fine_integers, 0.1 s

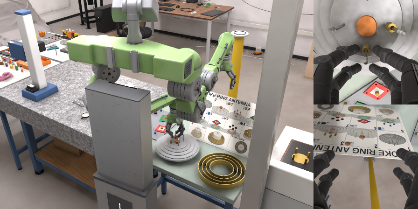R 590 -214 344, 0 0 -100, 0 100 0, 100, tips 18 -58 146, 18 58 147, -18 58 147, -18 -58 147. L 364 -27 85, 0 0 -100, -63 78 0, 20, tips 18 18 147, 18 -18 147, -18 -15 146, -18 14 147. Base. Camera -971 -641 1139, 76 41 -50, 47 -88 -2
58997,-21394,34447,-3,-31400,8,9996,1842,-5808,14644,1842,5788,14691,-1842,5788,14691,-1842,-5785,14693,36351,-2742,8483,10429,-29602,45,2015,1796,1824,14696,1842,-1791,14701,-1842,-1466,14644,-1842,1386,14671,0,0,0

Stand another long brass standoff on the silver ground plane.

59002,-21392,34443,-4,-31409,16,10041,1842,-5830,14709,1842,5825,14685,-1842,5825,14685,-1842,-5754,14686,36351,-2739,8479,10429,-29602,39,1968,1795,1762,14697,1842,-1799,14700,-1842,-1712,14648,-1842,1712,14677,-4,1,-1
